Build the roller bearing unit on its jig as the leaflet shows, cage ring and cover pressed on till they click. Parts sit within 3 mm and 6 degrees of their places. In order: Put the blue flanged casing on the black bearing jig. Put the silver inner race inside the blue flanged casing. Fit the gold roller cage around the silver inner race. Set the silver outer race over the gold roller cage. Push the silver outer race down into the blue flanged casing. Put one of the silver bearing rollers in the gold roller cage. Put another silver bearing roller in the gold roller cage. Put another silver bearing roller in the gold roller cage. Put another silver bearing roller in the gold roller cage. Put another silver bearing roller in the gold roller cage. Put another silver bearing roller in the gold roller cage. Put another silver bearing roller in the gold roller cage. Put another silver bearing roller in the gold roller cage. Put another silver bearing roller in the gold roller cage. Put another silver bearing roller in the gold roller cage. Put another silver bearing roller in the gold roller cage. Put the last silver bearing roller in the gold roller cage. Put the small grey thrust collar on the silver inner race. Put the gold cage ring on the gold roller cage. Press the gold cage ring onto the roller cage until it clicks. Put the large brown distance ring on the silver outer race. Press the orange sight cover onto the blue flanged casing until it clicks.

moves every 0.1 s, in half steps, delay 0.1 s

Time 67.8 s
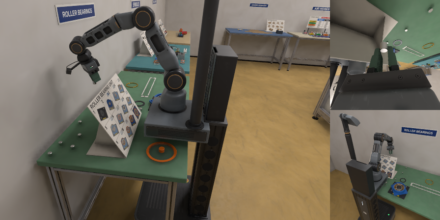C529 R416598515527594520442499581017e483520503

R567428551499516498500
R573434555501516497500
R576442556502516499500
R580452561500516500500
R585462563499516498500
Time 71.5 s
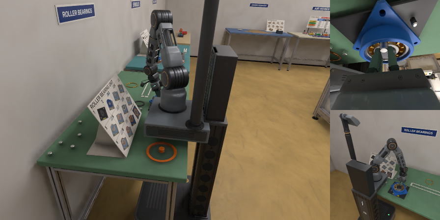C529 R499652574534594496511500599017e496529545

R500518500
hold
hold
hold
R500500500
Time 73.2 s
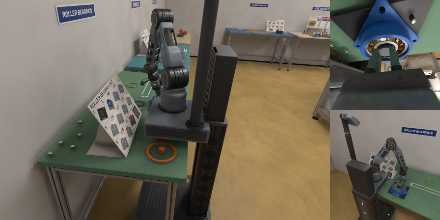C529 R499641574534594497511500599024e500522536

R492392497
R486392493498500501500
R480396488498502501500
R474414482498512501500
R463432478499522498500
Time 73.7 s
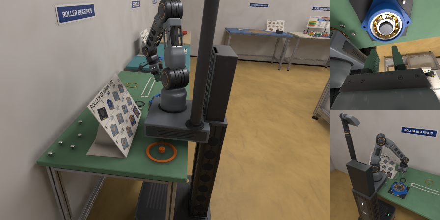C529 R496616572533594496513500599035e508514516

R449440469499528498500
R434440459499528498500
R428436453498530501500
R423434453498530501500
R423434451498530501500
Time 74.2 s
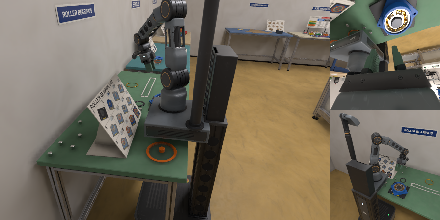C529 R480599562531594488537500593035e510513509

R422436449499532498500
R420438450499534498500
R416444450498534501500
R412454447498534501500
R409464444498536501500
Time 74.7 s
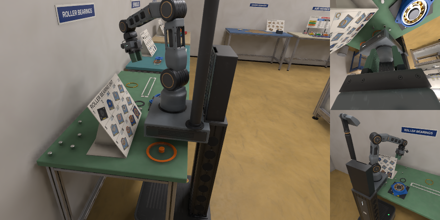C529 R459583549526594479562500579035e508513508

R406476441498538501500
R403488439498538501500
R403504439499538498500
R403516439500538500500
R406530442498538501500
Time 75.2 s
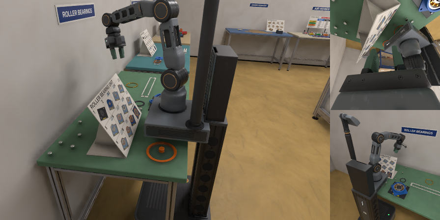C529 R432580532518594471586500551035e497515510

R409542444498536501500
R410554447500534500500
R413560448500534500500
R418564451501532502500
R421568452501532502500
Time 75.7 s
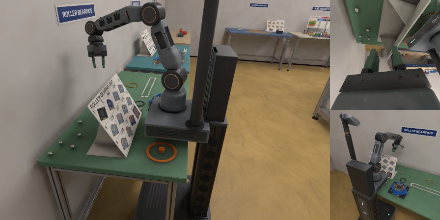C529 R412591519509594467597500526035e482521511

R421570452501532502500
R421568454498532501500
R430562459498530501500
R440558463501528502500
R452562472501524502500
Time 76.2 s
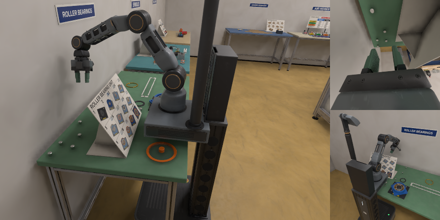C529 R391609507499594465600500497035e468530510

R464572480500520500500
R473590487500512500500
R480604488
R486612493
R491612495
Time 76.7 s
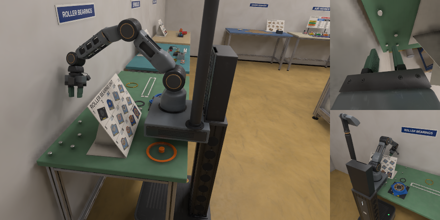C529 R384630503496594466599500488035e456541510

R497608497
R499600498
R499574498
R498544501
R500522500
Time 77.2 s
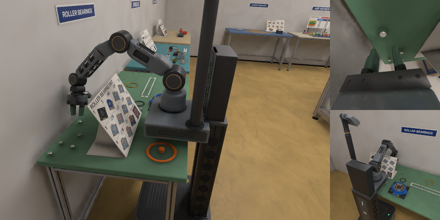C529 R383654502496594466599500488035e448553510

R500510500
hold
hold
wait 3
R502512499
R503522501
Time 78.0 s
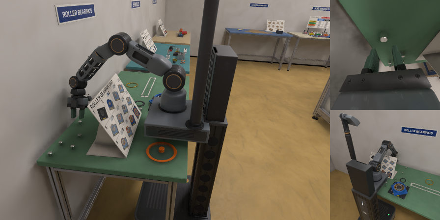C529 R383657502495594466599501488035e447554510

R503528501
R500526500502500499492
R502522499
R500516500
R500508500
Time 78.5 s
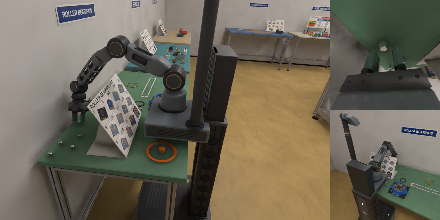C529 R383663502496594466599500488032e445558510

R500504500
hold
R500500500500500500481
hold
hold
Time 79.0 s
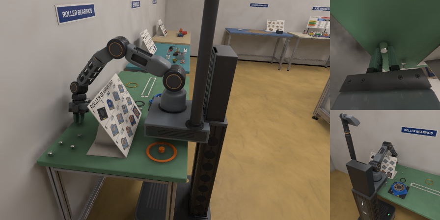C529 R383663502496594466599500488017e445558511

hold
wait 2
R500480500
R500456500
R501424502
R501402502
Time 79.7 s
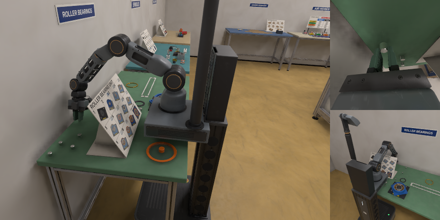C529 R383652502496594466599500488017e448552510

R501390504
R505388507
R506388510
R508390514
R513400523500498500500
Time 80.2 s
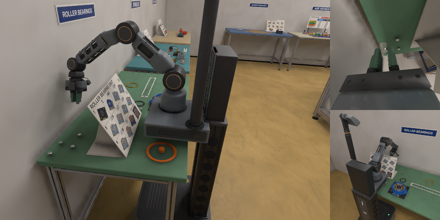C529 R385625504496594467599500488017e459537510

R520416535500494500500
R531448550499486498500
R538480564499480498500
R549496580500478500500
R557498589500478500500
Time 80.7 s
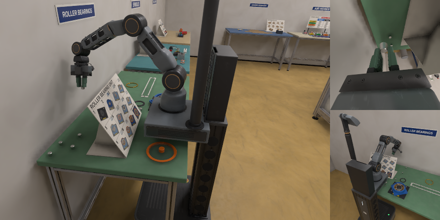C529 R394613519500594466600500501017e467531515

R561498594500478500500
R562502596500476500500
R563502593500476500500
R567500592500476500500
R571500588502476499500
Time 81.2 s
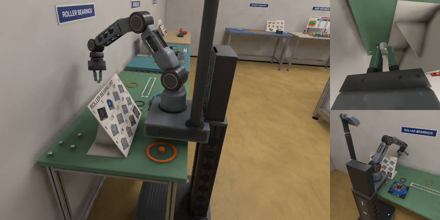C529 R411613543507594466598501522017e473529524

R578500583502476499500
R586500576501476497500
R590500570500476500500
R595502561500476500500
R599500555502476499500
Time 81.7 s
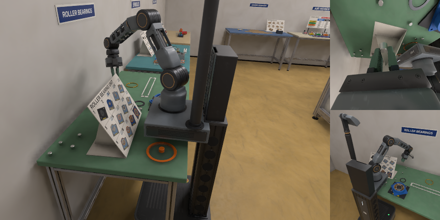C529 R434613563514594469591501542017e482526530

R605500547502476499500
R608500539500474500500
R609500530499476498500
R611500525501476497500
R611500520502476499500
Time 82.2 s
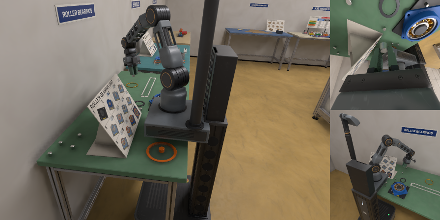C529 R462613572520594473579501561017e494521530

R612500518502478499500
R614500517502478499500
R610502517502476499500
R598514515499476498500
R582532513499478498500
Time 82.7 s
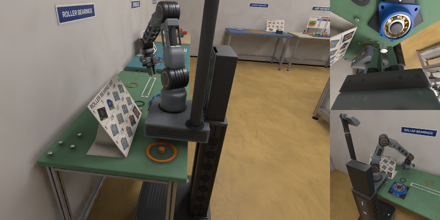C529 R491614577525594478565501576017e505517526

R558566510
R537594507502494499500
R521608505502498499500
R512608502
R504590500
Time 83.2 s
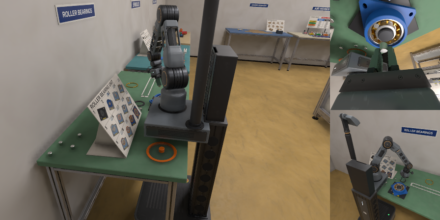C529 R501638578527594479560500580017e503524540

R502566499
R500540500
R500520500
hold
hold
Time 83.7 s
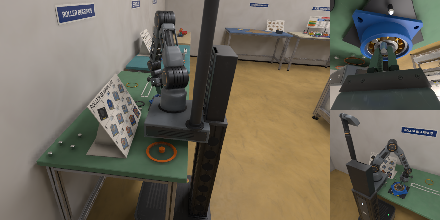C529 R501648578527594480560500580017e501529547

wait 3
R500510500
R500520500
R500524500
R500520500
R499518498
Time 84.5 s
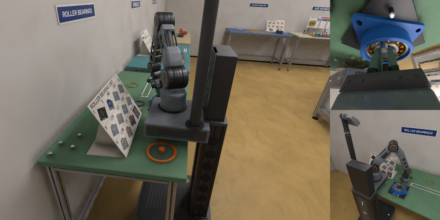C529 R501652578527594480560500580017e500531550

R500518500
hold
R500504500
hold
hold
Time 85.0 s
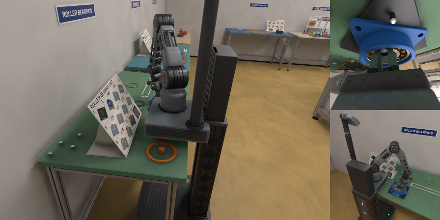C529 R501655578527594480560500580017e499533552

R500500500500500500510
R502500499500500500507
hold
hold
R500496500
R498484501
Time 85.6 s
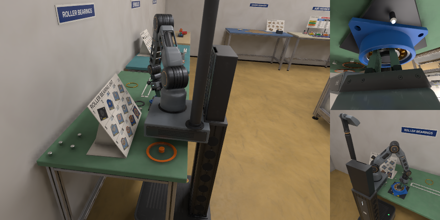C529 R501654578527594480560500580024e499533551

R496472500500502500500
R481470497500514500500
R461474494500526500511
R431480493500530500500
R408486489499530498500
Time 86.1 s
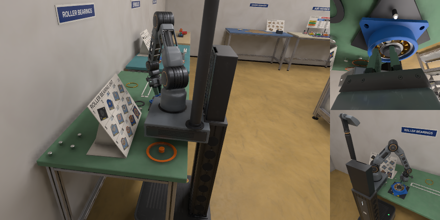C529 R493648577524594476571500570024e498530547

R394492488499526498500
R392496487498522501500
R393498486499518503500
R393500486501518502500
R392500487500520500500
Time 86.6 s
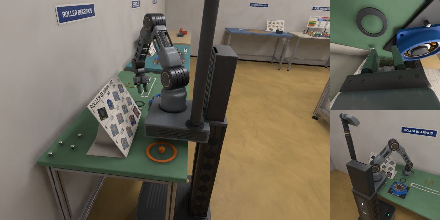C529 R462646574518594472585499553035e485533545

R392500487498524501500
R392502489498526501500
R392502489500526500500
R390502488501526502500
R392502487501526502500
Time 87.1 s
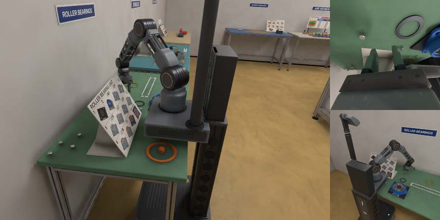C529 R436646571512594468594500534035e473541544

R392504489500524500500
R392506489500520500500
R392510487501520502500
R392514489501524502500
R397524489500528500500
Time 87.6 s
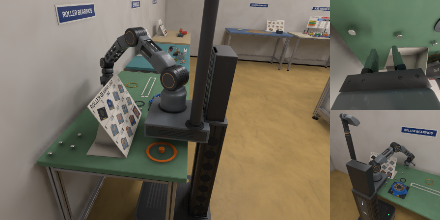C529 R405648567504594466599499511035e461554542

R406532490500532500500
R431538493501532502500
R460538497501528502500
R483528500499518503500
R492518501501510502500
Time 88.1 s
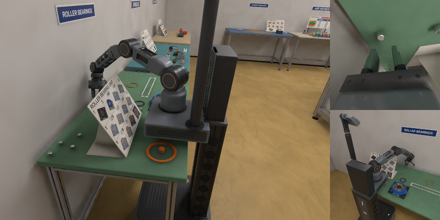C529 R392656566497594466599500490035e454566542

hold
hold
hold
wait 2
R501516502
R500530504500500500492
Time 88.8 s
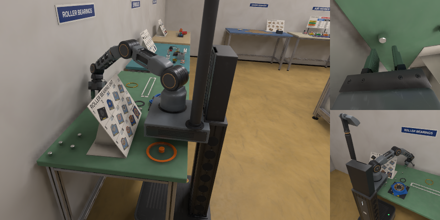C529 R392657566496594466599500488035e454567543

R500534504
R501524502
R503514501
hold
R500500500
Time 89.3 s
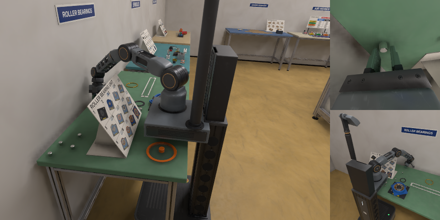C529 R392663567496594466599500488027e453572544

R499500498500500500482
hold
R500500500
hold
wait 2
R503482501500498500500
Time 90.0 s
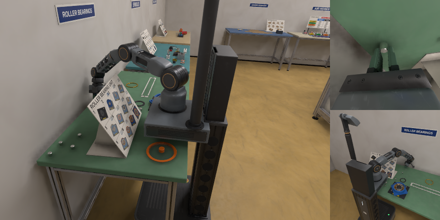C529 R392663567496594466599500488017e453572543

R507460502500494500500
R526438505500488500500
R548428507498484501500
R573434510498484501500
R591448512499484498500
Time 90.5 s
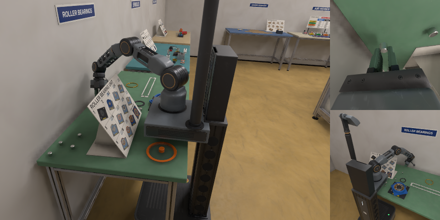C529 R399650568498594466600501497017e459557543

R602466513499486498500
R605478515499486498500
R607488514500488500500
R607494516500490500500
R608498513499490498500
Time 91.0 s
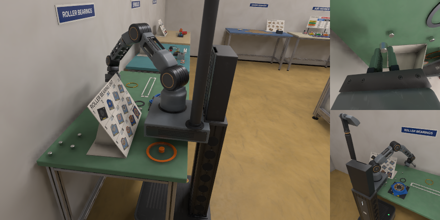C529 R428643572502594466600501509017e472541544

R609500515499488498500
R609500515502486499500
R609500515502486499500
R607500514499488498500
R607500514499488498500
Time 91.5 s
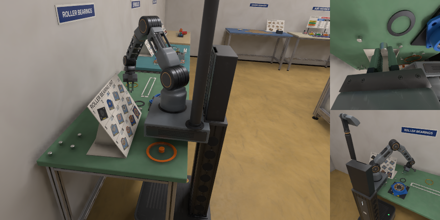C529 R454643575506594467598501520017e485534546

R607500516500490500500
R607500516500492500500
R607502516499492498500
R607504516501490497500
R607508514502488499500
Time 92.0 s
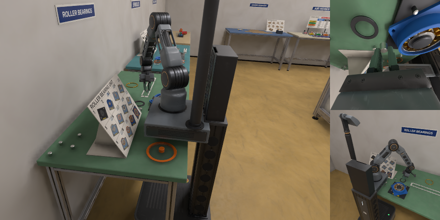C529 R482644579509594467596501528017e498530548

R602510513500488500500
R582512511499488498500
R558514510499488498500
R530514505502490499500
R514510503502494499500
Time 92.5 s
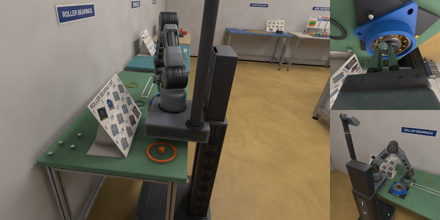C529 R503647581512594468593501537017e506531551

R504506500
hold
hold
hold
hold
R499510498
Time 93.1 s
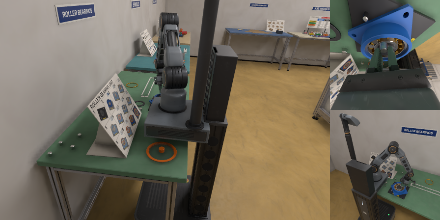C529 R504648582513594469592500539017e506531551

R499520496
R499522498
R499520498
R500520500
R500518500
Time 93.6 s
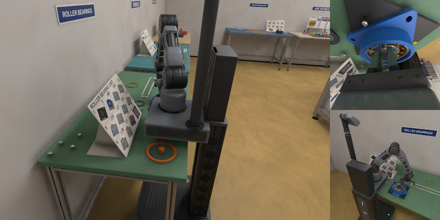C529 R504653581513594469592500539017e505534554

R500512500
hold
hold
R500500500500498500510
R500500500500498500506
R500500500500500500500
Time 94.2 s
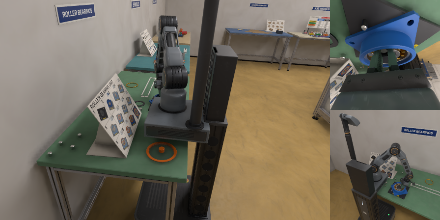C529 R504655581514594469592500540017e505535555

hold
R500496500
R500484500
R497470499498504501500
R480466493493516498500
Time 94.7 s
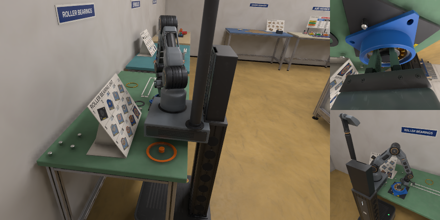C529 R504652581513594468592500538023e506533553

R456470487488526496511
R425476480487530494500
R404482474488528496500
R391490470488526498500
R389494471489522500500
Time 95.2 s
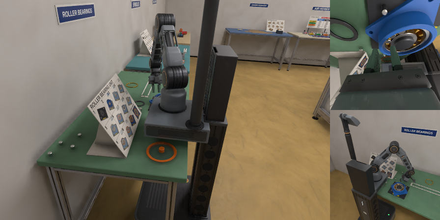C529 R484646576507590456599500515034e497533551

R388496471489520500500
R388498471491520499500
R389502471491520499500
R389502471492520501500
R388506471490520502500
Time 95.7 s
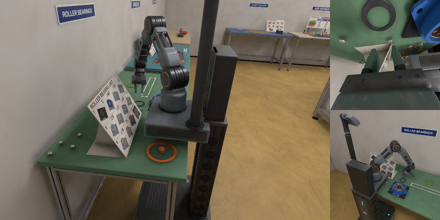C529 R455645568499586448600499497034e484537549

R388510471488524503500
R393520474488528503500
R402528474487530505500
R424536481487530505500
R451538489489528504500
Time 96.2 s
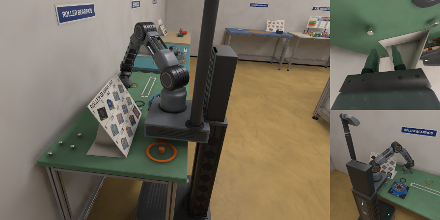C529 R430650562486580442597500476034e473547550

R477530496493522503500
R491518499497512503500
hold
R500502500498502501500
hold
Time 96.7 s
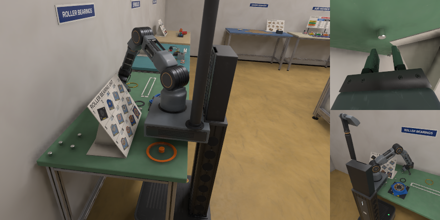C529 R425655561477577440593500464034e471551552

R501500502500500500500
hold
R500500500
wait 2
R500510500
R501522502
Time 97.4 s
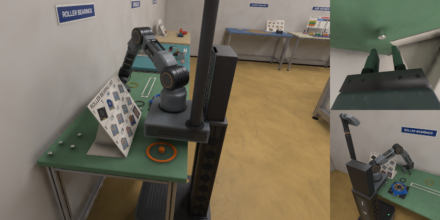C529 R425656561477576440593500464034e471551552

R501528502
R501526502502502499493
R501522502
R500516500
R500508500
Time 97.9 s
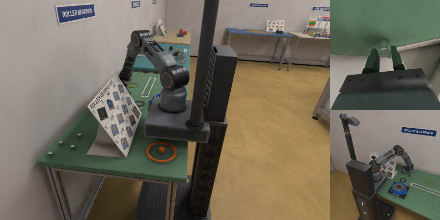C529 R425662561476577441593500463027e470555554

R500504500
hold
R500500500500500500481
hold
hold
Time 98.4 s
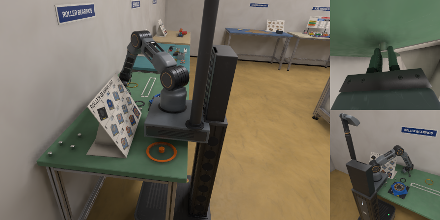C529 R425662561476577441593500463017e469556554

hold
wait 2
R501480502500506500500
R505458502500512500500
R523436504500524500500
R543428505500532500500
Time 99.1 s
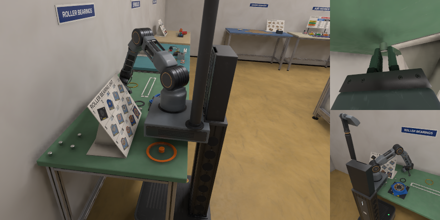C529 R427655562471577443589500454017e473548552

R569434507498536501500
R589450508498534501500
R602466509500530500500
R607480509500526500500
R609490509499522498500
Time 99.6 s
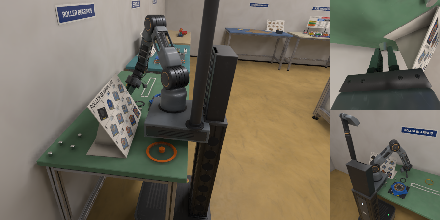C529 R451643564454576455571501430017e492532548

R609498509499518498500
R611502508500518500500
R611504510500518500500
R611506510499520498500
R605510510499524498500
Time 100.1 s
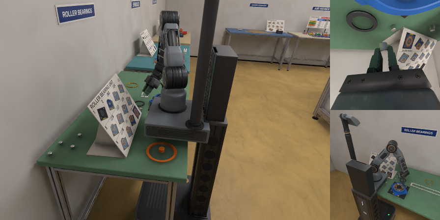C529 R480643566447576463557501418017e510528548

R585516509499526498500
R561518508500524500500
R535516506500518500500
R514512503499512498500
R503508501499506498500
